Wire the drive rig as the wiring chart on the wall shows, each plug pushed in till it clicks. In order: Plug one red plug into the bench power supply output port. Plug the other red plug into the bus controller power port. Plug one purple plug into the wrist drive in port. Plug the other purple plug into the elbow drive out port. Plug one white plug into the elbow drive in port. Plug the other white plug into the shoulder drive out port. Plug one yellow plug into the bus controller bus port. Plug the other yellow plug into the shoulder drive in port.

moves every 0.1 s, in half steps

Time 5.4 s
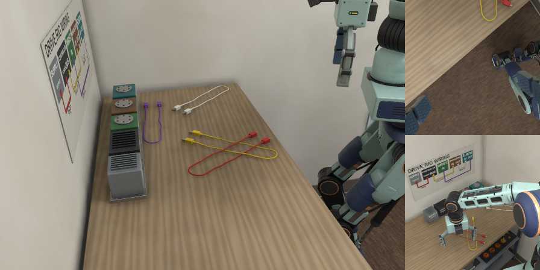C530 R579577455500600500525500597138e638487517

hold
B502498505
B508494516
B516488532
B524482546
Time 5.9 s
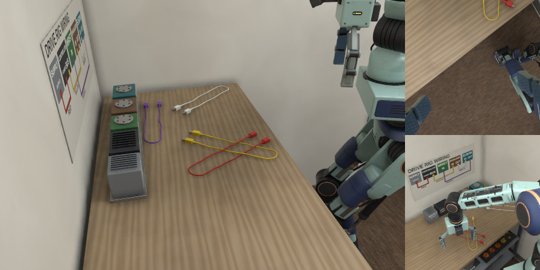C530 R581577454500600500518500598138e636487519

B530477559
B534474566
B536474569
B535475568
B533476564
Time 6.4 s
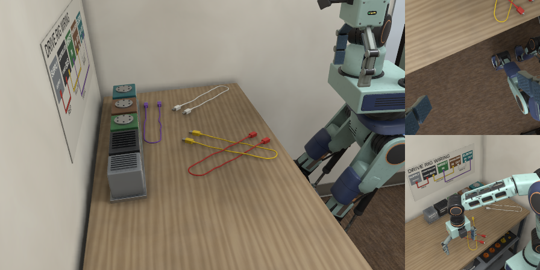C530 R585577453500600500493500600138e623487530

B528479556
B522483544
B515489530
B507495514
hold
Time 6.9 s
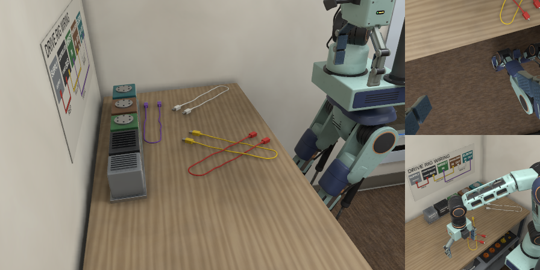C530 R587577454500600500482500598138e614487535

hold
hold
hold
hold
hold
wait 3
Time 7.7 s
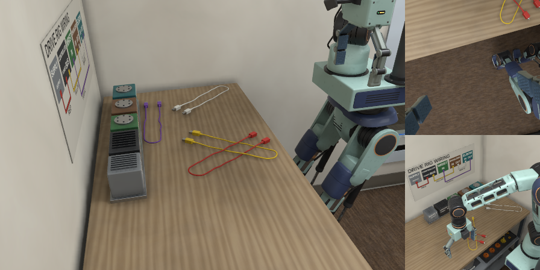C530 R588577453500600500482500598138e615487534

R490510513499516502460e496498511
R478522526500530504460
R471526534500536507460
R475526532500536507460
R476526533500536507460
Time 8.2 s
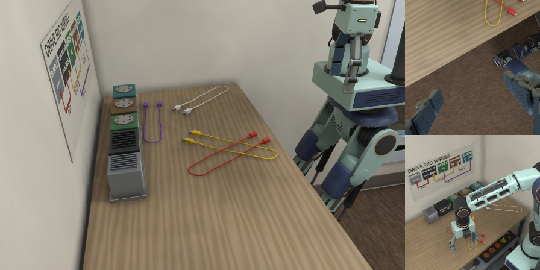C530 R582583460495600501510500599098e615487538

R474526533501536505460
R475526532501536505460
R475526532501536505460
R475526532501536505467
R475526532503536506500
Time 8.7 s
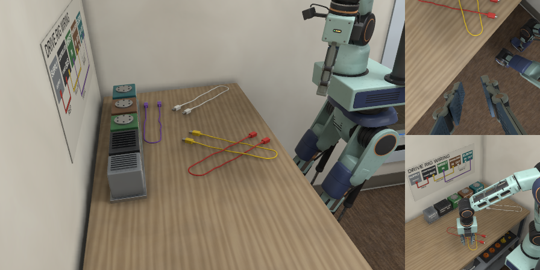C530 R575590469491599504543500590028e616486539

R476526530503536506500
R475526532504536505500
R475526532504536505500
R474526533504536505500
R475526532504536505500
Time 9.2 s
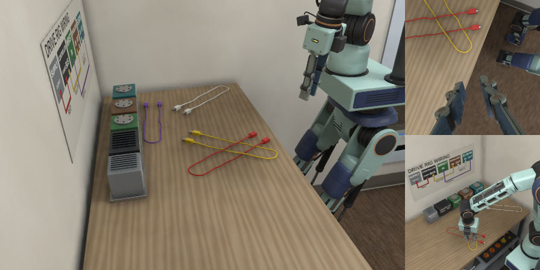C530 R568597478489599511571500570028e613487538

R475526532504536505500e478504494
R475526532505536503500
R474526533507536504500
R477526531507536504500
R477526531505536503500
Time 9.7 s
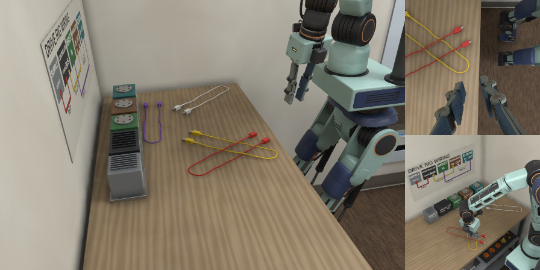C530 R561604487491598520591499542028e607488535

R474526533505536503500
R475526532505536503500
R476526530505536503500
R475526532506536501500
R475524532506536501500
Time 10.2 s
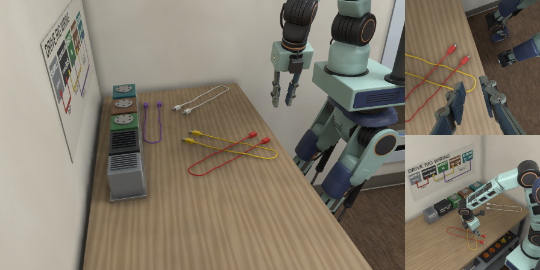C530 R554612495498596527600500509028e600491531

R476526533506536501500
R476526533507536500500
R475526532507536500500
R476526530505536499500
R477526531505536499500
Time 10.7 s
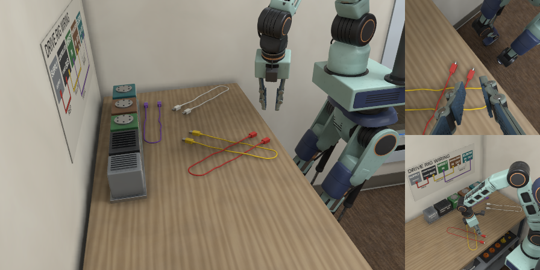C530 R548619504509594532597499474028e591495527

R475526532505536499500
R475526532505536499500
R476526530505536499500
R477526531505536499500
R475526532505536499500
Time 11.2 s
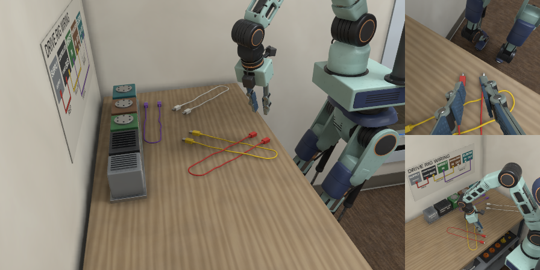C530 R541626512522592531582500443028e581500525

R475526532505536499500
R475526532505536496500
R479524527505532496500e467526493
R486516520503520499500e483516490
R495504504500506500500e497504494
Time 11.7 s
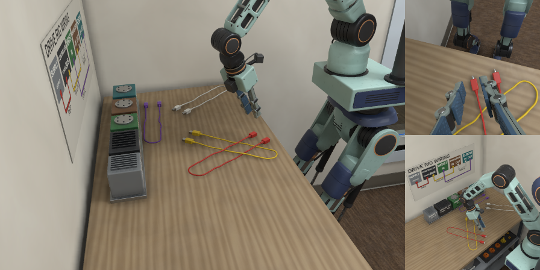C530 R536631519532591527565500424028e572507524

hold
R500500500
R500504500
R501526503e497512482
R500550504e492524463
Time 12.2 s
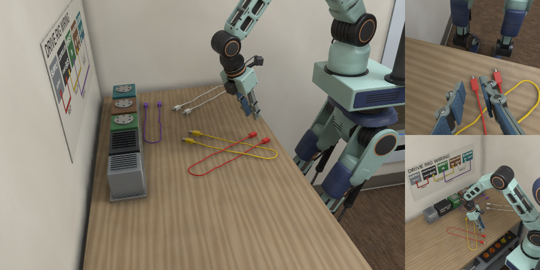C530 R536635519533591527565500424028e571508522

R500558504502500501500e486530460
R500560504e485532461
R500554504e488532465
R501546503e487526474
R500536500
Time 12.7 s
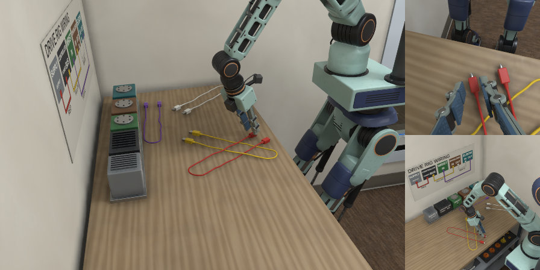C530 R536649520532590528565500424028e567517512

R500528500
R500516500
R500504500
hold
hold
R500502500
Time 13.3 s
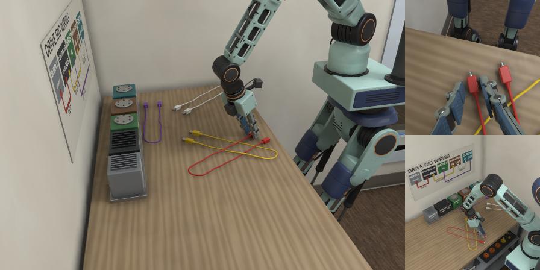C530 R536652520532591528565500424028e565519511

R500506500
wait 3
R500502500
R500504500
R500504500
hold
hold
R503502502
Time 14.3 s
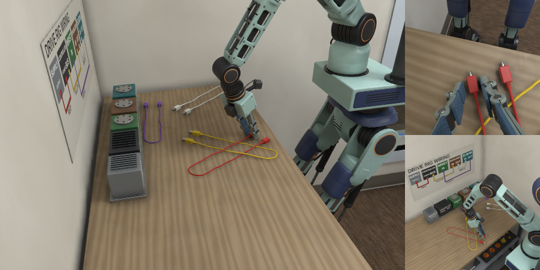C530 R536653520532591528565500424028e565519511

R506500506
R506500506500502500500
R503502502
hold
R500502500500500500472
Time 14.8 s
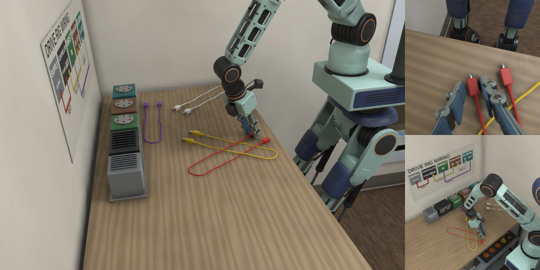C530 R537653521532591527564500423028e565519511

hold
hold
hold
hold
hold
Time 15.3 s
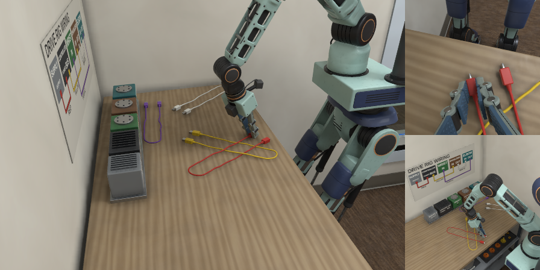C530 R537653521532591527564500423015e565519511

R500496500
R500480500
R500460500
R500440500
R500432500
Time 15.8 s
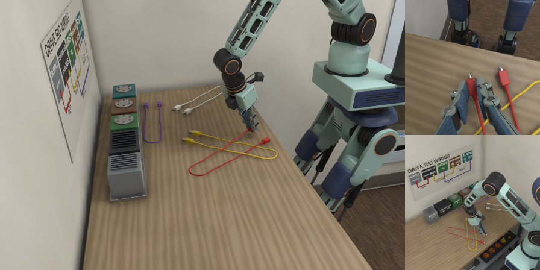C530 R537645521532591527564500423015e569514513

R501454498
hold
hold
hold
hold
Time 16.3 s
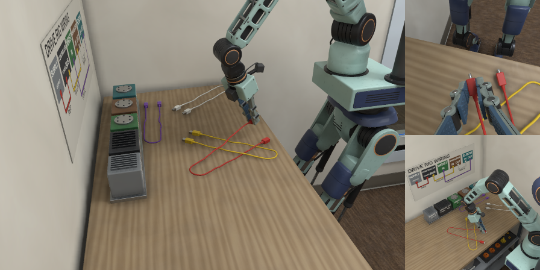C530 R537640521532591527564500423015e572511514

R486496487500484500500
R476492474500468500500
R470490468500462500500
R470490468500462500500
R471490469500462500500
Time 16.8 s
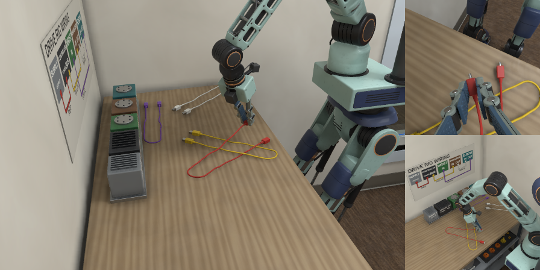C530 R531637515524591535582500442015e573512511

R471492469500462500500
R470492468499464502500
R468490467499462502500
R471490469500462500500
R471490469500464500500
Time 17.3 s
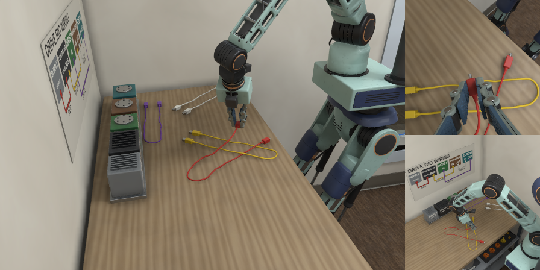C530 R523635506511591541597500475015e574514507

R470490468499464502500
R471492467499462502500
R471492467500462500500
R470494468500464500500
R470496468499464502500e498504499
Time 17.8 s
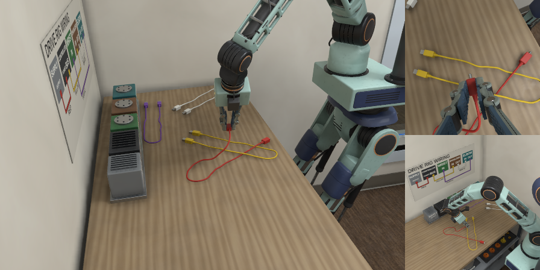C530 R515632498496591542600500509015e575515505

R470496468499462502500
R468494467500462500500
R469498466500464500500
R468500467499462502500
R470500468499462502500
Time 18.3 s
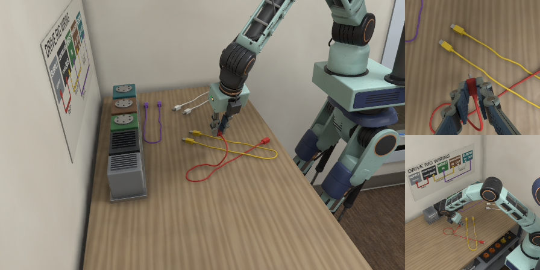C530 R506632489482590538590500543015e575516504

R471500467499462502500
R471502467500464500500
R469504466500462500500
R469506466499462502500
R469506466499462502500
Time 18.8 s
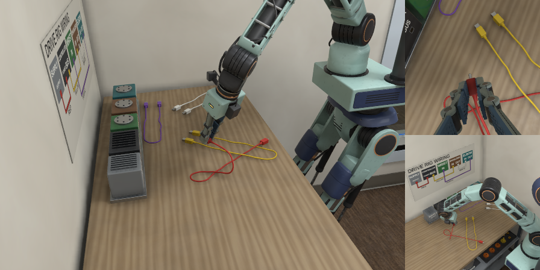C530 R498632480469590530570500572015e574517504

R470506468500464500500
R471506469498464499500
R471506467497462501500
R469506466499462502500
R469508466499462502500
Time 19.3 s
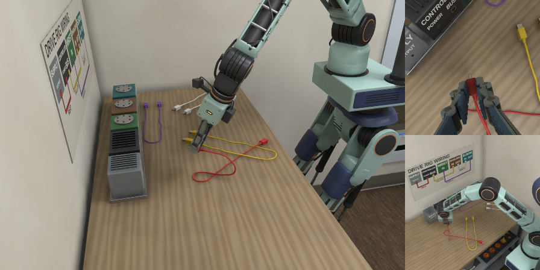C530 R490634471461590517541500591015e570519505

R470510468500462500500
R470510468498462499500
R469510470497464501500
R468510472499462502500
R468514472499462502500
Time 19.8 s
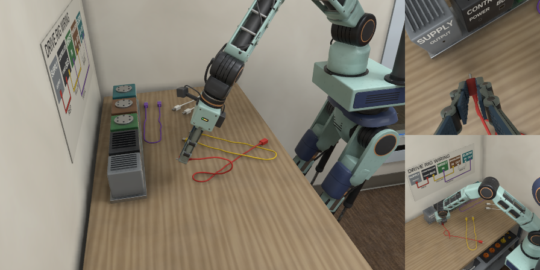C530 R481637463457590503506500600015e564523508

R466518475497464501500
R461526484498468499500
R456528488500474500500
R457522491499486502500
R465512493
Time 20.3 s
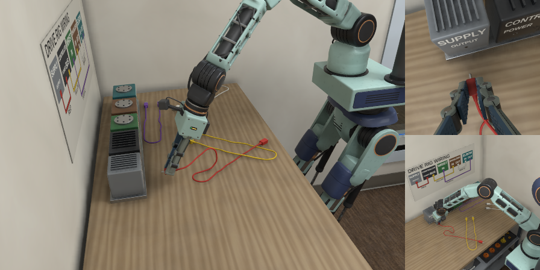C530 R470643458458591492481500598015e554532513

R480504495
R494502499
hold
hold
hold
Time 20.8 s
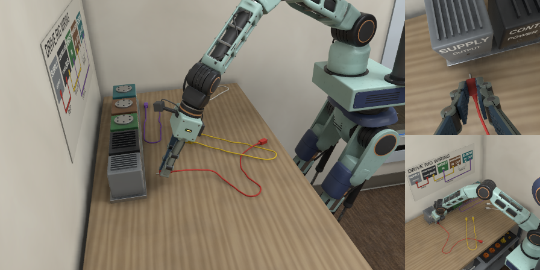C530 R468644458458590491481500598015e553534513

R487500502
R473502503
R469504501
R473502498
R479500497
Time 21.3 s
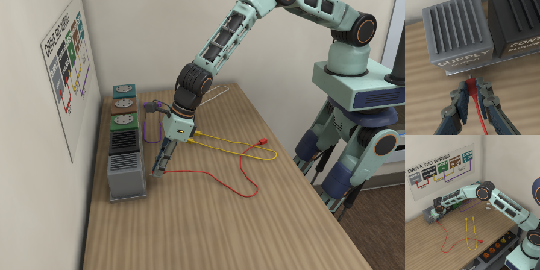C530 R462644458458590492481500598015e550539513

R485500498
R489500498
R489498498
R489500498
R489502498
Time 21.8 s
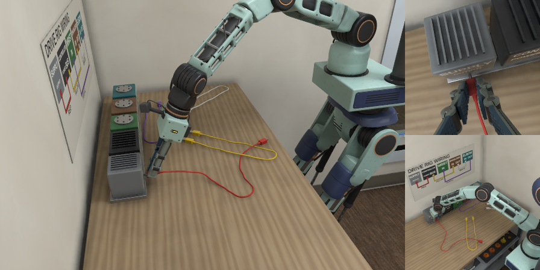C530 R459644457458590492481500598015e548542513

R492500498
R496498500
hold
hold
R492496498
